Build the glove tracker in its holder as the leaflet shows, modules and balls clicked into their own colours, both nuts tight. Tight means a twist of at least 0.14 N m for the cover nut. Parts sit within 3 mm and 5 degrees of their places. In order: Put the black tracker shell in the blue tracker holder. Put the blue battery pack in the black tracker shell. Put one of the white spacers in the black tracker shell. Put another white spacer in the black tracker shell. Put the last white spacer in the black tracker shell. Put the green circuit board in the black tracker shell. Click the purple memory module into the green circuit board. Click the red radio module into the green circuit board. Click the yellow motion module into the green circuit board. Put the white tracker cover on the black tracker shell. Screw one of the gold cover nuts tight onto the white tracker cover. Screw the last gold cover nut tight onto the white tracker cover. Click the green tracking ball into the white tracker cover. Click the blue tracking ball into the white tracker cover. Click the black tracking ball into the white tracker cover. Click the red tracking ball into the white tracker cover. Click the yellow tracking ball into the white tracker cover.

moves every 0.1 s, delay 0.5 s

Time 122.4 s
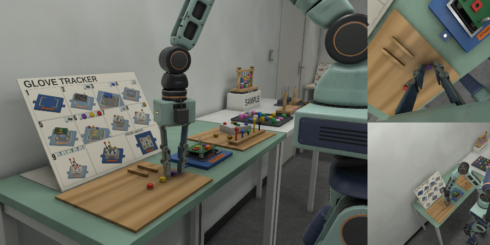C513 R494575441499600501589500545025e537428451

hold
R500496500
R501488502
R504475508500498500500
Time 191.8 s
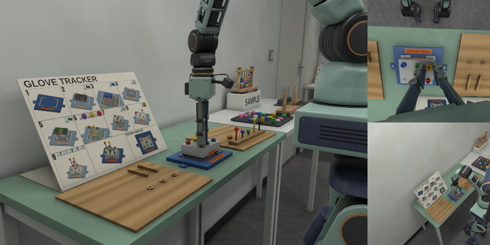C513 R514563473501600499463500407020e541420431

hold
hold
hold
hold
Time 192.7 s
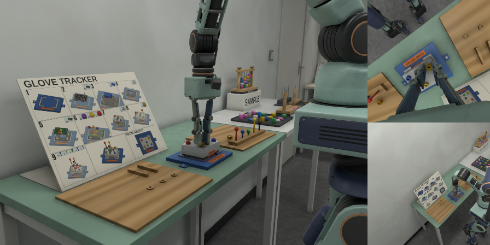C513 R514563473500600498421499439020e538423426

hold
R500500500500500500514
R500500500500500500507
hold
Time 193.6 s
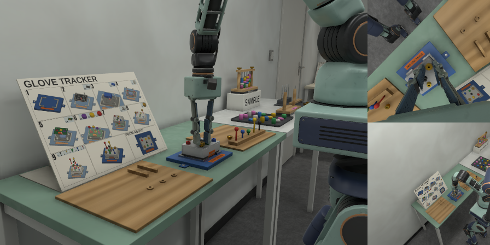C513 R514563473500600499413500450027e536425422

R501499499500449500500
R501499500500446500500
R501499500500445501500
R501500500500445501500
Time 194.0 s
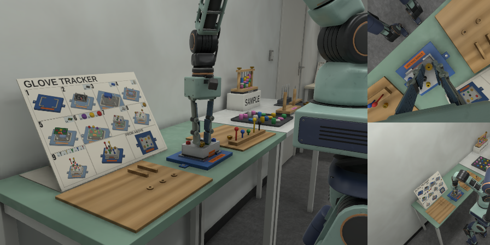C513 R514563473500600499418500443027e536424423

R500500500500445500500
R500500500500445500500
R500499501500445500500
R501499501500445500500
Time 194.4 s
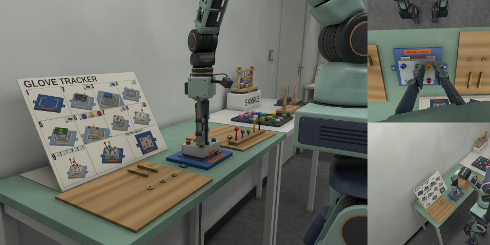C513 R514563472502600500476500403027e540421428

R500500500500446500500
R500501500500453500500
R501501500499465500500
R501501500499481500500
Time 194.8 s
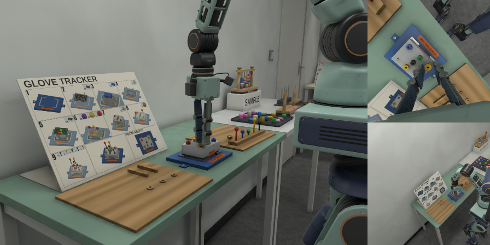C513 R514563472501600501556500417027e545418435

R500500500500493500488
hold
hold
R502501500
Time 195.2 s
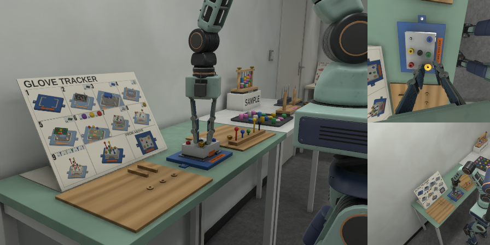C513 R515563473500600502598500480027e548417441

hold
R501501500500501500494
hold
hold
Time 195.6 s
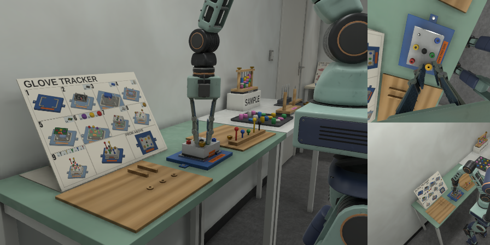C513 R514563473500600502600500498021e549417443

R501501500499514499500
R501501500499529499500
R501501500500542500500
R501501499501550500500
R501502499500554500500
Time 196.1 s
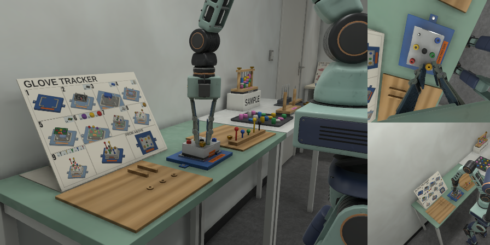C513 R515563473500600502600500498020e549416443

R501504499500555499500
R500503500500555499500
R500500500500486500500
hold
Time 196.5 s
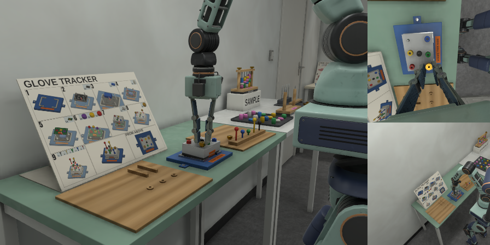C513 R515562473500600501589500454017e548417440

R500501501500485500504
hold
hold
R499500501500501501510
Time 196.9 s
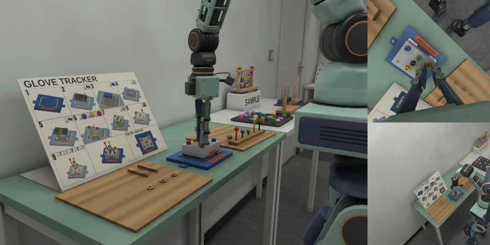C513 R514562472501600501539500408014e544419433

R499499500500498501500
R499499501500487500500
R499500501500474500500
R498500500500460500500
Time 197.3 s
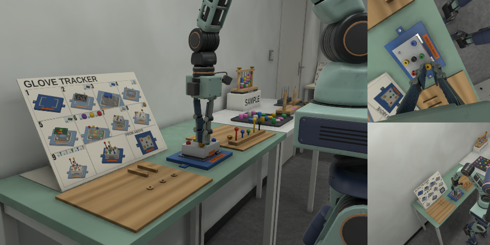C513 R515562472501600501565500424018e546418436

R499500500501452500500
R499499501501457500500
R499500500500466500500
R499503500500481500500
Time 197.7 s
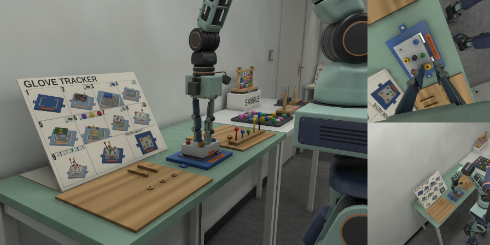C513 R515562472500600501574500433028e546417437

R500505500
R500505500500499500500
R500504500500500500488
hold
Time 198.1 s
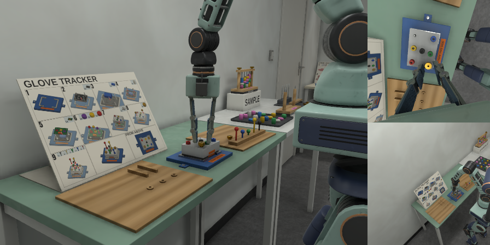C513 R514562473500600502600500490028e549416441

R500501500
hold
hold
R500501500500500500494
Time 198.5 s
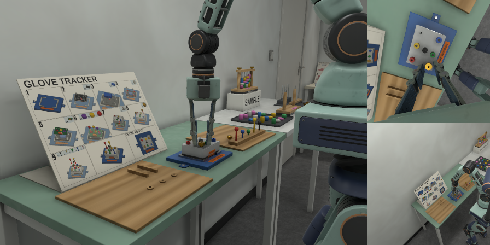C513 R514564472500600502600500502028e549417443

hold
hold
R500501500500506500500
R500501500500511500500
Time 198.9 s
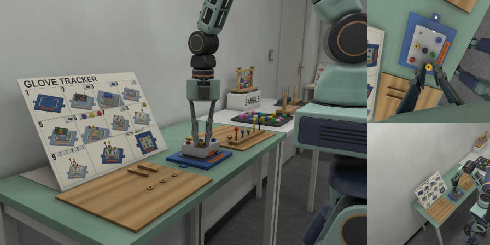C513 R514564472500600502600500502020e548417443

R500501500500513500500
R500500500500514500500
R500500500500514500500
R500500500500513500500
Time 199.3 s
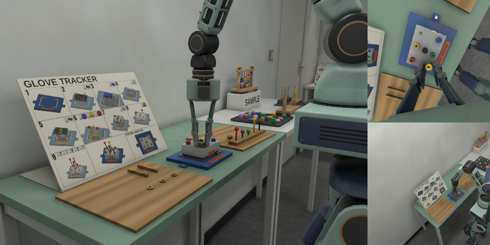C513 R514564472500600502600500501020e548417443

R500500500500508500500
hold
hold
R500500500500507500500
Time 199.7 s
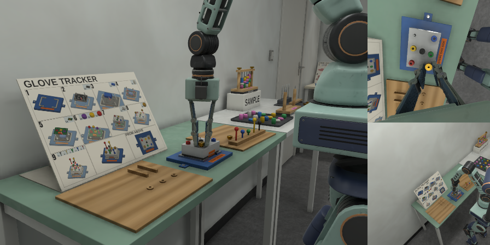C513 R514564472500600502598500481020e547418442

R500500500500514500500
R501500500500516500500
R501500500500515500500
R501500500500509500500
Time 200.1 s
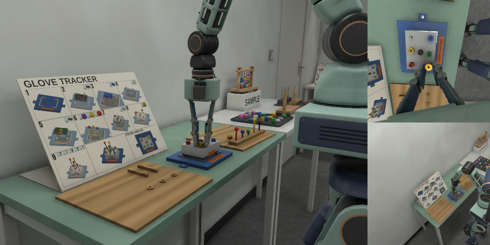C513 R514564472500600502596501472020e547418441

R500500499500504500500
hold
hold
hold
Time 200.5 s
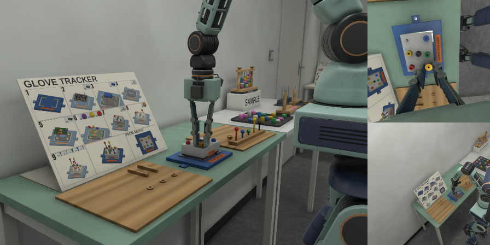C513 R514564473500600502589501455020e546418440

R500500500499507500500
R500500500499513500500
R501500500500516500500
R501500500500515500500
R501500500500510500500
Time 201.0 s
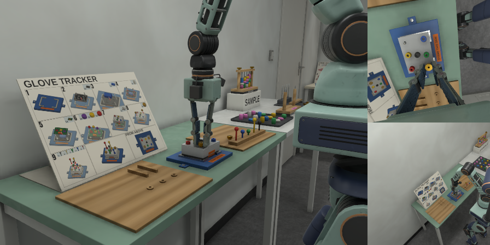C513 R514564472500600502587501450020e545418439

hold
hold
R501501500500500499515
R501501500500500499508
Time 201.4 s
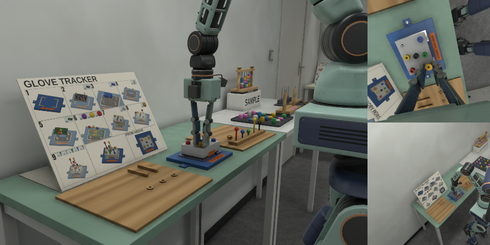C513 R514564472500600501578501437020e545419438

hold
hold
R499498500
R500493500
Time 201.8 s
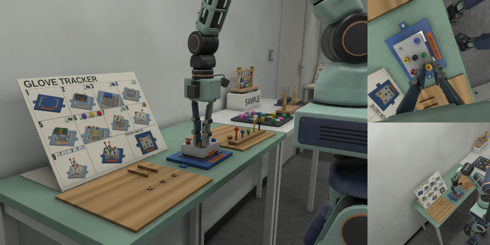C513 R514564472500600501572501431020e545419437

R501488501500499500500
R504485506500494500500
R507485514500488500506
R512491524500478500500
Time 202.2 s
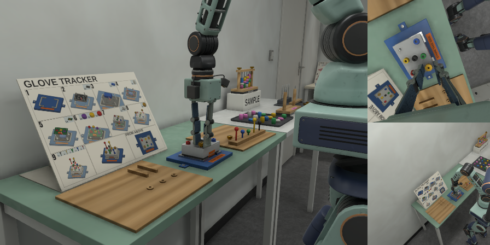C513 R514564472501600501572500431028e544419437

R516497534500470501500
R520501540500465500500
R522500542500462500500
R522500541500461500500
